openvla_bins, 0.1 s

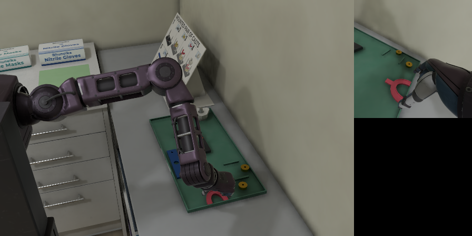R 123 212 1162, -7 59 80, 96 -19 22, 52, tips 13 -5 105, 12 83 106, 5 37 62, -8 34 55, -18 33 50. Base. Camera 903, -3 -82 -57

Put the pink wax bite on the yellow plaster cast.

128 134 133 128 128 128 162 128 128 128 128 128 128 128 128 128 128 128 128 128 128 128 128 128 128
